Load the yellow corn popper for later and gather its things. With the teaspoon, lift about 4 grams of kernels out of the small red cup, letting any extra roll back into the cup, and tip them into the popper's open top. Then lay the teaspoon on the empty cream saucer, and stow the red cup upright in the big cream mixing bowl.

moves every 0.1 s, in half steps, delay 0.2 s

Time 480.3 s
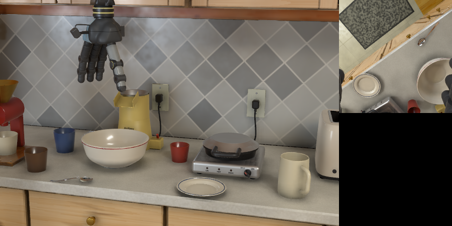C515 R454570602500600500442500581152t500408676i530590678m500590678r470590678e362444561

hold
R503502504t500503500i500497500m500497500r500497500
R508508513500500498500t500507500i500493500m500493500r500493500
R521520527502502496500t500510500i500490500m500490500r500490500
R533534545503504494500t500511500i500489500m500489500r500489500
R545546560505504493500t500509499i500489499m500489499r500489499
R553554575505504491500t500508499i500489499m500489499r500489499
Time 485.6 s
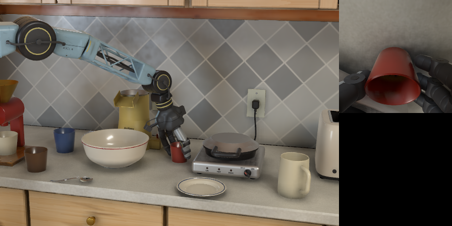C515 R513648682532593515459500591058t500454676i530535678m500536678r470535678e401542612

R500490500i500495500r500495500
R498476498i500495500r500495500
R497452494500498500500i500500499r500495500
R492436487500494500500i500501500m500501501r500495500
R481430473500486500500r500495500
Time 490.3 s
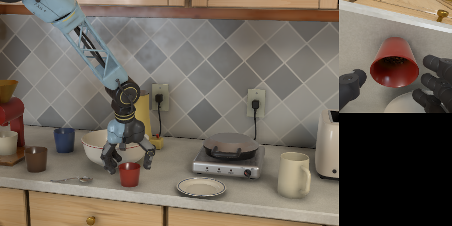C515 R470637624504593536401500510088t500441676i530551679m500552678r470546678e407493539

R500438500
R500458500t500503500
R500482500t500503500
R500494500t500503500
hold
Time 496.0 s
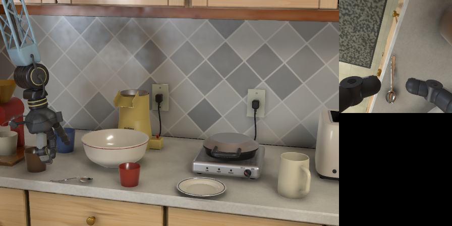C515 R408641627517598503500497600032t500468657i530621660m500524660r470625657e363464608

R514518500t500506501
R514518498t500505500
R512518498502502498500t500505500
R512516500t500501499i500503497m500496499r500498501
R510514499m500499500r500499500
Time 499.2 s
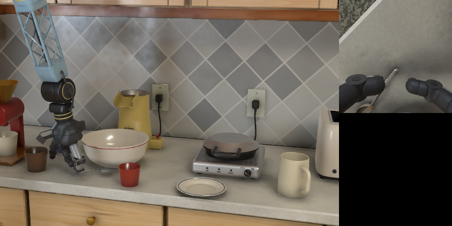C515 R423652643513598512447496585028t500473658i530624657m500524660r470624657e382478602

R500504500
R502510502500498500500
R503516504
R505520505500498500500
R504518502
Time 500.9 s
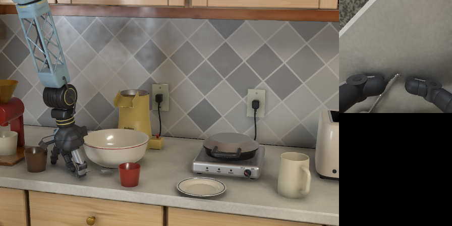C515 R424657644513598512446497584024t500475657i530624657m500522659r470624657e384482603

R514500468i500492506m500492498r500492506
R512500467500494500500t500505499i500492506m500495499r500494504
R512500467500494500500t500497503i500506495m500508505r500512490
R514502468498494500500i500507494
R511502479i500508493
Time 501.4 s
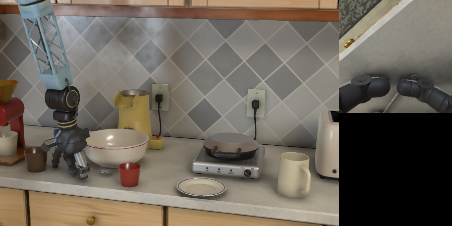C515 R427657637512598514442496581006t500481655i530618662m500511655r470607671e389482594

Ri500503497
Ri500501500r500506494
R500498500t500497501i500499501m500501500r500503497
R500492500t500492502m500505500r500503497
R500488502r500503497
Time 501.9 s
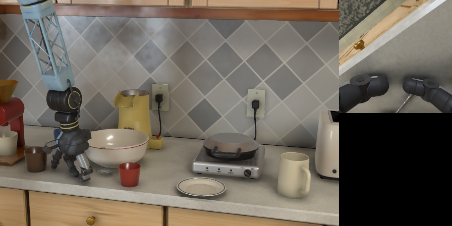C515 R428657633512598513440497580019t500478657i530626656m500520660r470620661e390482592

R497484510t500496500i500501499r500503497
R491486521498498500500r500503497
R488492533i500503497r500503497
R485498540496498499500
R487504539496498499500r500505496
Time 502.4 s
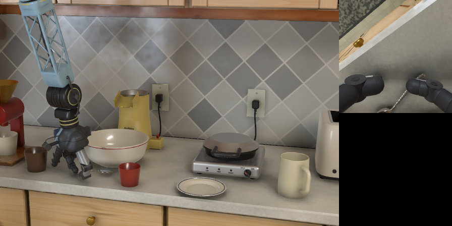C515 R427654636512599512440497580029t500472658i530623659m500525660r470617664e388480594

R488508531r500506495
R492514517500498500500
R497518506500498500500r500505496
R500516502r500505496
R500510502r500505496
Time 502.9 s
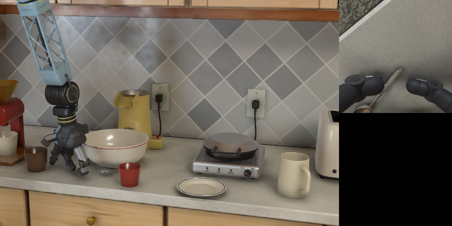C515 R425656643512599511439499579029t500472658i530622659m500525660r470619662e386483601

R500506500i500502498r500503497
Ri500503497
Rt500500501
Rm500500501
Rt500502501m500498501
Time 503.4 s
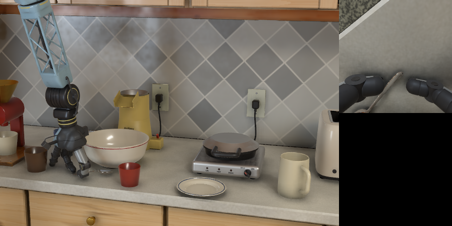C515 R425657643511599511438498579029t500473657i530623659m500525659r470624658e386483601

R500508500t500504501i500502498m500496501
hold
Rt500503501m500496501
Rt500503501m500496501
R502508498m500496501
R505508493t500503501m500496501
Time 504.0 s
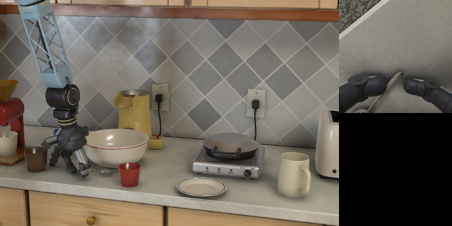C515 R425657643511599511438498579020t500476657i530623659m500520660r470624657e386483601

R512508485t500503501m500496501
R517508478t500502501m500496501
R522506471t500502501m500496501
R522506469t500502501m500496501
R522506469t500502501m500496501
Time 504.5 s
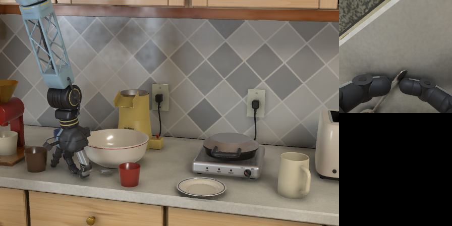C515 R427658640511599511438498579009t500482657i530623658m500514659r470624657e388483598

R522504471t500503501m500496501
R519504474t500503501m500496501
R515504480t500500499i500501499m500497499r500499501
R504502484t500500499i500499501m500497498r500496504
R496500487t500502499i500498502m500495498r500494505
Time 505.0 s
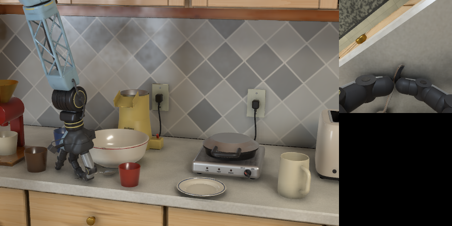C515 R432657633512599511438498579001t500485657i530623658m500510660r470624657e392484592

R490494485i500497503
R488488480m500497499r500497502
R487482478m500496498r500497503
R483478478t500502500i500498502r500496503
R479470477i500497502r500494504
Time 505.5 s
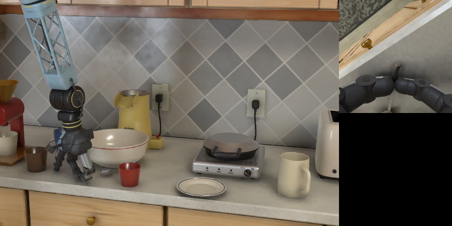C515 R430655629512599511438499579000t500486657i530620661m500509660r470618662e390481590

R477466479i500496503r500497502
R480470481r500496503
R487480488t500502499r500496503
R493490493
hold
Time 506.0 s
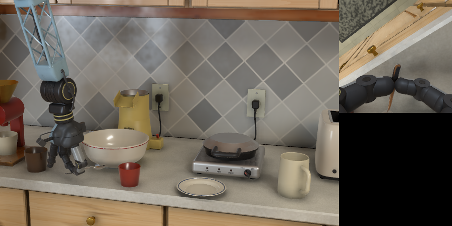C515 R425648624512599511438499579000t500486657i530613667m500509660r470612667e386473587

hold
hold
R506496499498498502500i500503498r500499500
R512488498493494505500
R523476495487488508500
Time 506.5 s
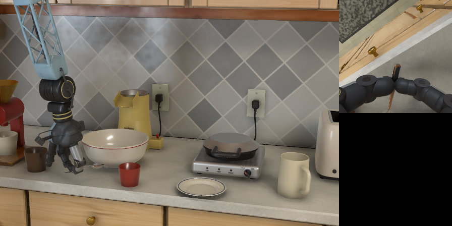C515 R425648624511599510438499579000t500486657i530612667m500509660r470609669e386473586

R534464490482484512500
R544452488476478515500i500501499r500501500
R552444485471474518500i500502499r500502499
R556440485467472520500i500502498r500503498
R558440485467470522500i500503497r500503498
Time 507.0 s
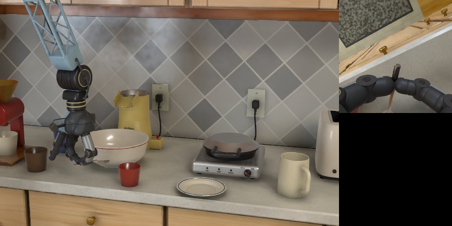C515 R434638621500600494426504567000t500486657i530614666m500509660r470610669e390474577

R556442487467470522500i500502498r500503498
R556446485465470522500i500498501r500503498
R556452485465470520500
R556460485465470520500i500498501
R557468483465472520500
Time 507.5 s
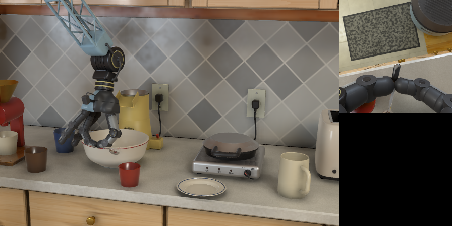C515 R448623616487593465410505544000t500486657i530615665m500509660r470613666e395482581

R554474485465472520500
R554478485465470520500
R552480485465468520500
R550484484465470520500
R546490486465470518500
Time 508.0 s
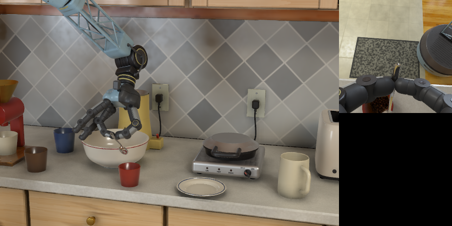C515 R462615612484576437402496519000t500486657i530614665m500509660r470614666e400499593

R537500491470474516500
R527506493474478513500
R515510496481484508500
R506510497487488504500
hold
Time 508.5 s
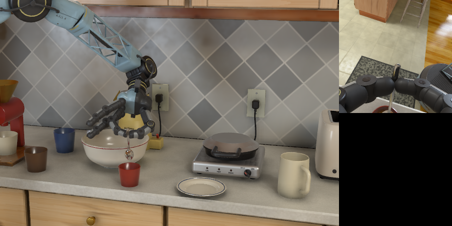C515 R471614609490557419401485502000t500486657i530614665m500509660r470614666e401515603

Rr500501499
Ri500499501r500499500
Ri500497502r500498502
R500504500i500496503r500496503
R502516500500502500500i500496503r500496503
R502532500498504502500i500497503
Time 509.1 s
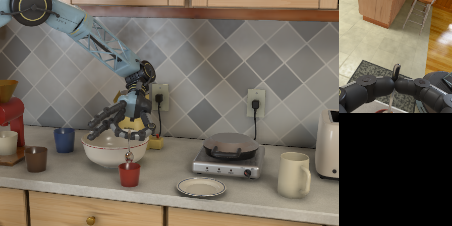C515 R471615609491555417401484499000t500486657i530613666m500509660r470613666e401516604

R504552501496506501500
R504564501496508501500
R504566501498506502500i500500499r500499501
R502556500502504500500
R500540498512502502500
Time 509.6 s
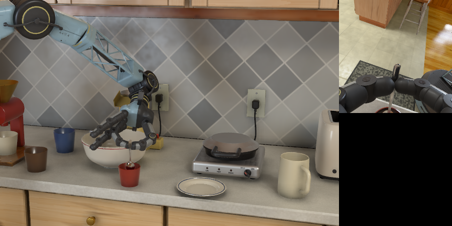C515 R471626609487553416402483505000t500486657i530610669m500509660r470609668e403531606

R501526496524500501500t500503499i500499501
R499518496534500502500i500500501r500500499
R496518498538500501500t500502499i500501500r500502499
R496516498540500503500i500502499m500495498r500503498
R497510496542500503500i500502498r500504498
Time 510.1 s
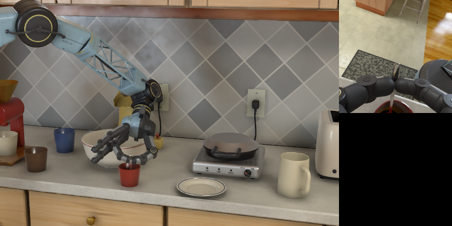C515 R471635609485566427402480503000t500487657i530610669m500509660r470608669e406525598

R500502486542500503500i500503498r500503498
R501498480542502501500i500503498
R501498478542502501500i500503498r500503497
R501500478542500503500
R503502478540500503500r500501499
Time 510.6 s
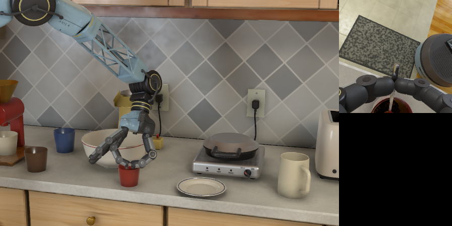C515 R471638606484587454402479496000t500486657i530614666m500508660r470613666e409509578

R503506480540500503500e512480391
R501508480542500503500e511488386
R501510480542502503500e509498384
R501510480542502503500e506506388
R500512484542500503500
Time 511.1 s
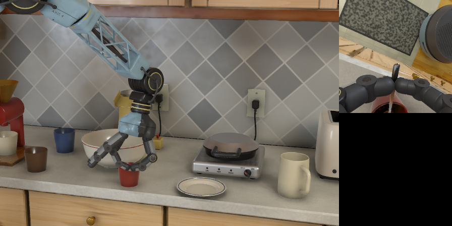C515 R471640602481597486403480488000t500486657i530614665m500508660r470615665e411504552

R500514484542500503500
R502514488542500503500
R501514492540500503500
R501514496540500503500e499570385
R500512500542500503500e494586378
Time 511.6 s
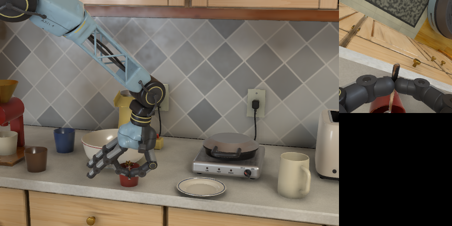C515 R471643600479596520403483481000t500486657i530614665m500508660r470615665e412510525

R500510500542502503500e489600380
R502506502534502502500e486586405
R500506502524500501500e488572434
R500502502514500500500m500496497
Ri500499501r500499501
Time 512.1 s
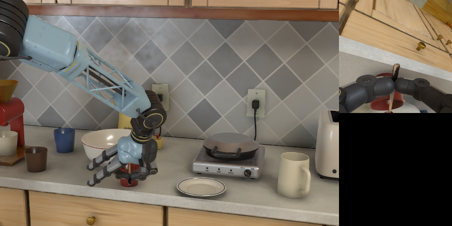C515 R471645601477585548404487477000t500486657i530614665m500508660r470615665e410530501

Ri500497502r500497502
Rr500495503
hold
Ri500497502r500497502
hold
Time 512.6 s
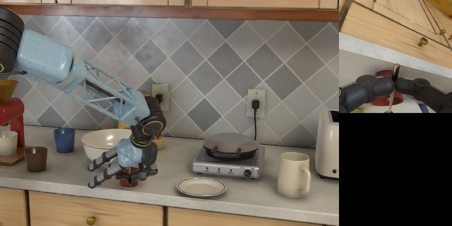C515 R471645601477582552403488477000t500486657i530612667m500508660r470611667e410532499

R500498502
R498492504500502500500e501504496
R495482509500504502500e495500489
R490468517500510502500e494488487
R486452526499514504500e491470491
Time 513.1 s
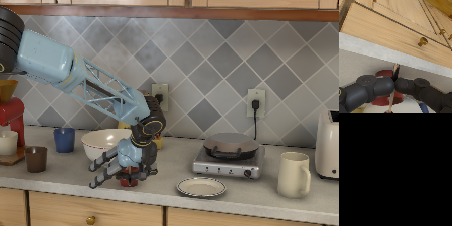C515 R471644601478582552403488477000t500486657i530609669m500508660r470609669e409533498

R483434536498518504500i500499500r500499500e490446499
R480422544497522506500r500500499e487426506
R477416553499526506500i500501499r500502499
R476418561499526506500i500503498r500503498
R477426570499524506500i500504498r500504498
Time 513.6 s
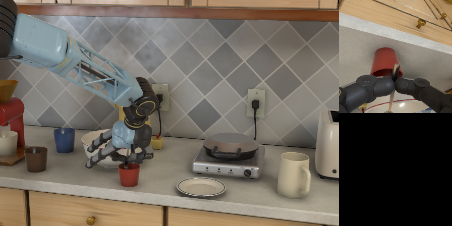C515 R467629610483583554401484493000t500486657i530608669m500508660r470608669e407518499

R478434578497524506500i500504498r500503498
R477446586497524506500i500503498
R478452594499522504500r500502499e496432576
R477460598499522504500i500501499
R481460600499522504500
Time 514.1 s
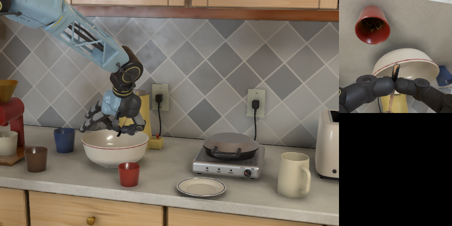C515 R462612629491583555403480515000t500486657i530613666m500508660r470613666e405499513

R479462600499520504500
R481462600499520504500
R481462602498522504500
R481460602498522504500
R481462598498520504500
